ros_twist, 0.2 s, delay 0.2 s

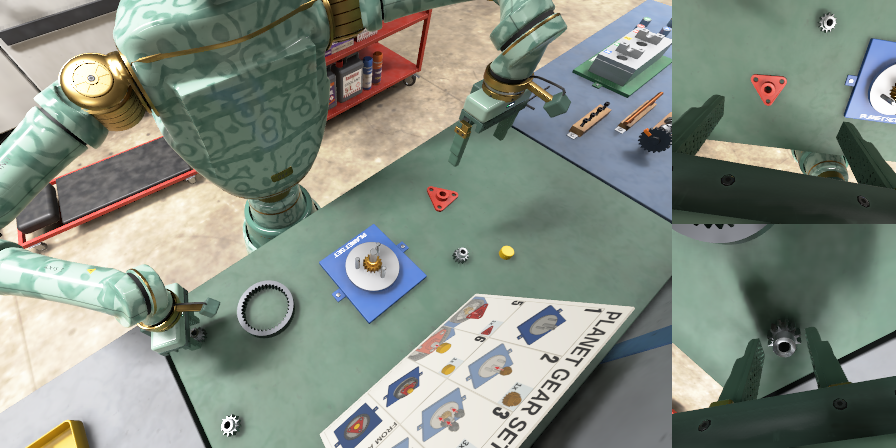R 385 -335 32, 1 0 -100, 96 -27 1, 41. L 448 303 240, 0 0 -100, 0 -100 0, 110. Base. Camera 703 -162 690, -48 27 -84, 54 84 -4

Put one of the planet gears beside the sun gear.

right_twist: {linear: {x: 0.001, y: 0.000, z: -0.003}, angular: {x: 0.00, y: 0.00, z: 0.00}}
right_gripper: {position: 0.031}
left_twist: {linear: {x: 0.000, y: 0.000, z: 0.000}, angular: {x: 0.00, y: 0.00, z: 0.00}}
left_gripper: {position: 0.110}
cmd_vel: {linear: {x: 0.000, y: 0.000}, angular: {z: 0.00}}
